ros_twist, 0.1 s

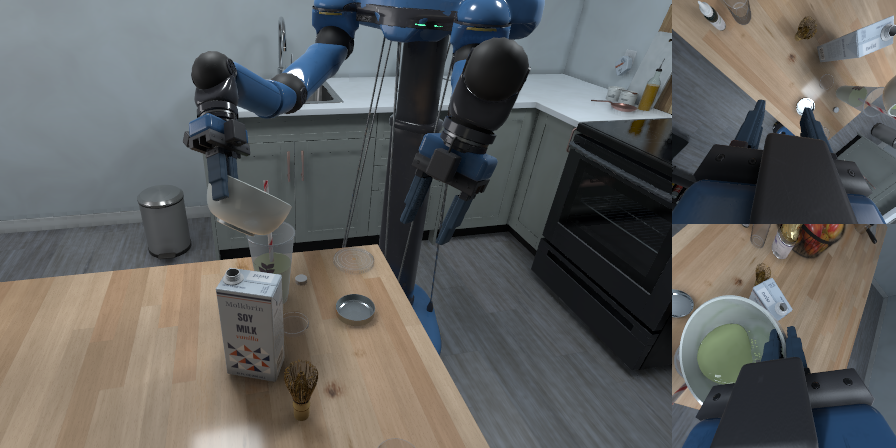R 833 47 304, 49 50 -71, 85 -9 52, 11. L 755 372 318, 22 -18 -96, -16 -98 14, 52. Camera 1295 541 643, -74 -44 -51, -53 85 3

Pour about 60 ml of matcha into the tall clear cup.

right_twist: {linear: {x: 0.009, y: -0.003, z: -0.023}, angular: {x: 0.00, y: -0.10, z: 0.00}}
right_gripper: {position: 0.000}
left_twist: {linear: {x: 0.000, y: 0.000, z: 0.000}, angular: {x: 0.00, y: 0.00, z: 0.00}}
left_gripper: {position: 0.052}
